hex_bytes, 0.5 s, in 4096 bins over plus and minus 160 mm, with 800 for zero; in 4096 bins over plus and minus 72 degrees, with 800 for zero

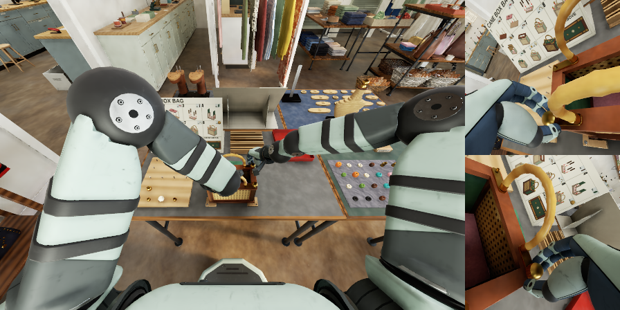R 89 534 383, 1 100 -1, -48 1 88, 21, tips 12 24 105, 20 58 106, 5 57 105, -8 33 54. L -94 532 294, 0 100 0, 63 0 -78, 18, tips 12 -24 104, 20 -55 105, 6 -55 106, -9 -34 54. Base. Head 0 50. Camera 680, 0 77 64, 100 0 0

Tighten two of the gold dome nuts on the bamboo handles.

7FF7F57FF8017F9963FFF81C8EF7A97F077F7D38047777D78007FF7DB7FE8078017FB7FE96BFFF8107667CD7F284F7E77FB8457E48008027E2800800800800800
